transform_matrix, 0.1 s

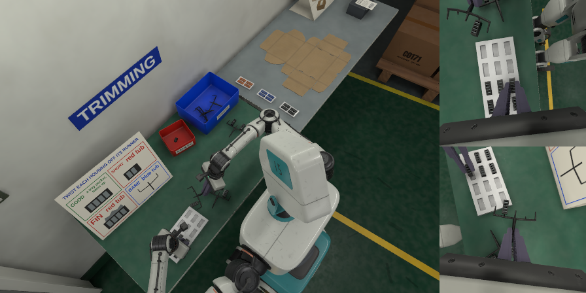R 403 45 854, 14 32 -94, 91 -41 0, 5. L 329 270 841, 1 -24 -97, -100 -5 0, 13. Base. Camera 22 319 2141, 33 -34 -88, -77 -63 -4
right matrix: 0.386 0.912 0.141 0.403 0.853 -0.411 0.322 0.045 0.351 -0.004 -0.936 0.854; gripper: 0.005
left matrix: 0.054 -0.999 0.008 0.329 -0.969 -0.054 -0.239 0.270 0.239 0.005 -0.971 0.841; gripper: 0.013
base: 0.000 0.000 0.000

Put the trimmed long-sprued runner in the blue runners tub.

right matrix: 0.385 0.912 0.141 0.403 0.853 -0.410 0.322 0.045 0.352 -0.004 -0.936 0.854; gripper: 0.000
left matrix: 0.054 -0.999 0.009 0.329 -0.969 -0.054 -0.240 0.270 0.240 0.005 -0.971 0.834; gripper: 0.000
